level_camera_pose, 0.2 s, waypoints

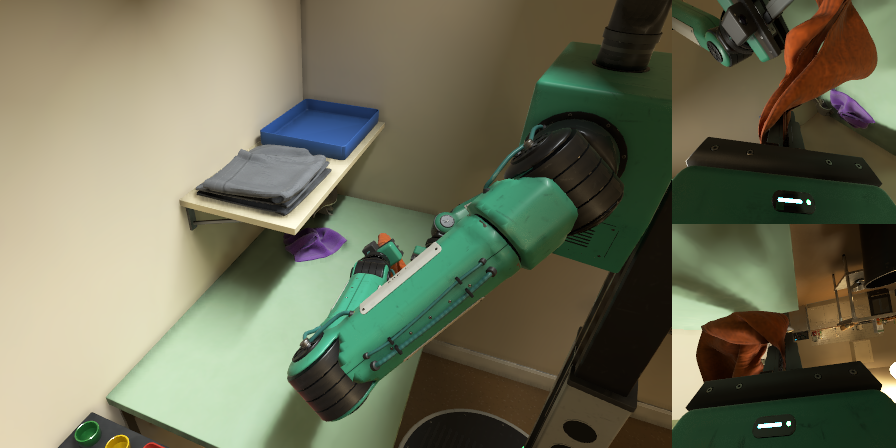R 243 805 862, -39 46 -80, 90 0 -44, 6. L 141 699 918, 26 29 92, -75 67 0, 4. Base. Camera 953, 1 56 83, 100 -2 0
R561701465461546420590500456006 L535675480526529592425567500004 B500500500

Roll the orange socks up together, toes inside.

R558707467462550422590499456005 L537673479527528592433574498004
